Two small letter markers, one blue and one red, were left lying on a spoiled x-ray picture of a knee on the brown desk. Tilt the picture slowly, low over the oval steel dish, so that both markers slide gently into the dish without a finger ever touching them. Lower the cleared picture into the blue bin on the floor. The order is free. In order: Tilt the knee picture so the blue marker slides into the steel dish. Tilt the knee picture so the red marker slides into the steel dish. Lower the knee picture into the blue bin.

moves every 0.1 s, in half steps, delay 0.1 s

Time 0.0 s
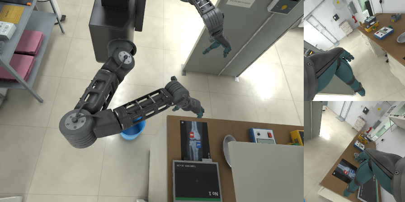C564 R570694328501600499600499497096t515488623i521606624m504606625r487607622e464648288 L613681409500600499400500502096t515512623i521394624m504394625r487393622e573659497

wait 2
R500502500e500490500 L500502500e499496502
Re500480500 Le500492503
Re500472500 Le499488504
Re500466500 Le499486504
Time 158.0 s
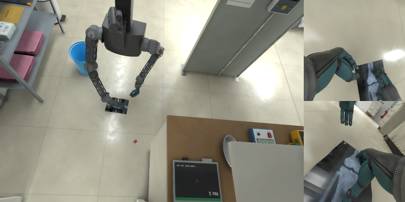C564 R471979446502600499599498489096t515473615i521617618m504622617r488616616e408870499 L510957472426548452442419509016t515469624i521438626m504437625r487438622e568859558

Rt501519508i499486505m500487504
R499502504t501523508i499484506m500488504
Rt501522508i499487505m500489504
Rt501521506i500490503
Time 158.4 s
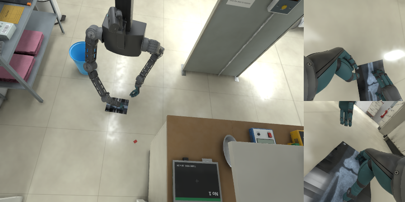C564 R471978446501600499599499489096t515483619i521607622m504611620r488615617e407870499 L510957472426548452442419509016t515469624i521438626m504437625r487438622e568859558

Rt501516504i500493502
Rt500513503i500496501m500498501
Rt499509502i500499500m500500501
Rt499502500i500504499m500502500 L503498500501500498500t500495500i500506500m500505500r500505500
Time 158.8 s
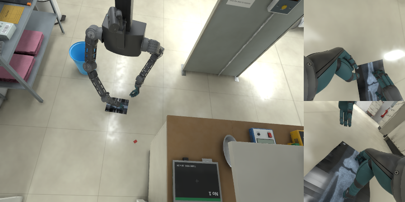C564 R470977445501600499599499489096t516485620i521605622m504610621r488615617e407870499 L510957472426548452442419509016t515469624i521438626m504437625r487438622e568859558

R500510507500500497500t499499500i500505499m500502500 L502494497507502498500
R498506509500500493500t499497499i500505499m500502500 L502494487512502497500t500495500i500506500m500505500r500505500
R494498508500500490500t499496499i500504499 L500502467519504494500t500497499i500503499m500501500r500503500
R486490509500500487500t500495498i500504498m500502500 L492512444523506492500t501490497i500506498m500502499
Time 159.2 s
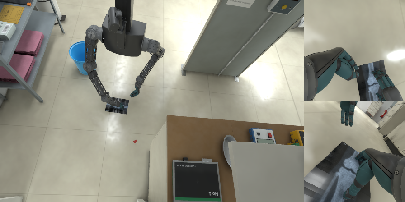C564 R471977446503600499599497489096t514482620i521611621m504613621r488615617e406870500 L510957469427553457440420504005t515464624i521444626m504443625r487443622e570861553

R476486509499500484500t501496498m500502499 L487526428524506491500t500498499i500502499m500501499e501548406
R476484505499500484500t501497498 L487532430522506491500t501493498i500504499m500502499
R488492503t501500499 L495522456t501490496i499506498m500504499
Lt502487495i499508497m500504499
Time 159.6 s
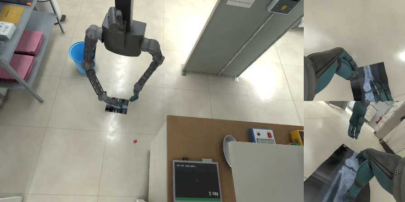C564 R467975447511599499599489489096t515478618i521614619m504615620r488615617e402871503 L508962457429562467436424495000t515459623i521447624m504444624r487444622e570868539

Lt501492497i500505498m500502499
Lt501502501i500501500m500498501
Lt500506503i501497501
Lt500506502
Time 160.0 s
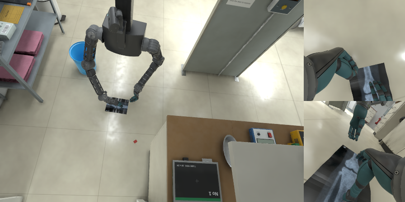C564 R468975448512599499599488489096t516479617i521614619m504615620r488615617e401871504 L509963458429562467435424495000t515458623i521446625m504445624r487444622e569869537

hold
Li500499500
hold
L500500503502500501500
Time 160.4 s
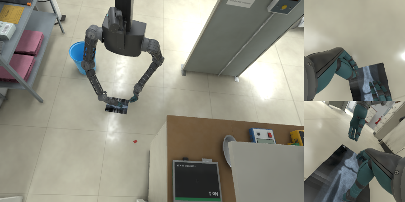C564 R467975448512599499599488489096t516479617i521614619m504615620r488615617e401871504 L508963457429562467435424495003t515462624i521444625m504445625r487444622e569869537

hold
L500500497500500500500
L501500498498500499500
hold
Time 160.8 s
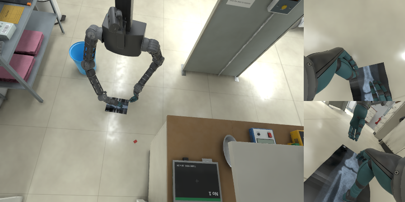C564 R467975447512599499599488489096t516479617i521614619m504615620r488615617e401871504 L508962457429562467436424495003t515462624i521444625m504445625r487444622e569869537

hold
hold
hold
R500502500 L498500499
R500506500
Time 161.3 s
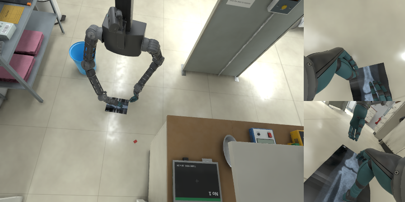C564 R467975448512599499599488489096t516479617i521614619m504615620r488615617e402871504 L508962457429562467435424495003t515462624i521444625m504445625r487444622e569869537

R500508500
R500508500
R500508500
R500508500
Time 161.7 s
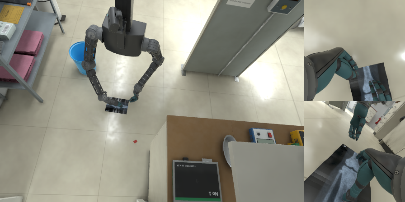C564 R467976448512599499599488489096t516479617i521614619m504615620r488615617e403871503 L508962457429562467435424495003t515462624i521444625m504445625r487444622e569869537

R500500500t497500501
Rt497501501
Rt498501501
Rt502501500
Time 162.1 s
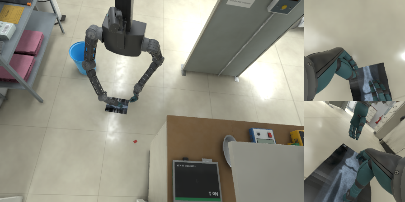C564 R467976447511599499599489489096t514478618i521614619m504615620r488615617e403871503 L508963457429562467435424495003t515462624i521444625m504445625r487444622e569869537

hold
hold
hold
Rt501500500 L500504500
L500506500
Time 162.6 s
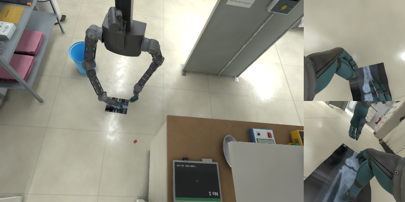C564 R467976447512599499599488489096t515479618i521614619m504615620r488615617e403871503 L508963457429562467435424495003t515462624i521444625m504445625r487444622e569869537

L500508500
Rt501500500 L500508500
L500508500
L499506502
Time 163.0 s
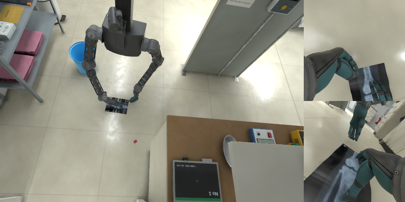C564 R467976447512599499599488489096t516479618i521614619m504615620r488615617e403871503 L508964457429562467436424495003t515462624i521444625m504445625r487444622e569870537

L499506502
L500508500
L501508498
L500506500
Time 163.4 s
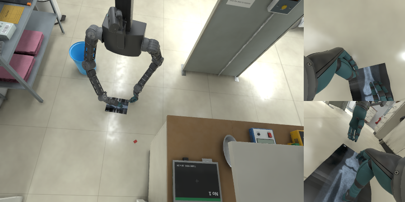C564 R467976447512599499599488489096t516479618i521614619m504615620r488615617e403871503 L508966457429562467435424495003t515462624i521444625m504445625r487444622e568870536

Rt501500500 L500506500
Rt502500500 L500506500
hold
Rt503500500 L502502501
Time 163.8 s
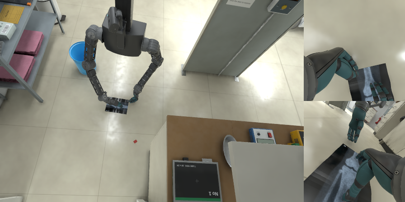C564 R467976447512599499599488489096t517479618i521614619m504615620r488615617e403871503 L508967457429562467436424495003t515462624i521444625m504445625r487444622e567870536

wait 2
Rt502500501
hold
R499500502500500497500 L498500499503500500500
R499498502499500494500t500501500 L499500494506502499500
R497498500499500494500t499501500 L496502485510502497500
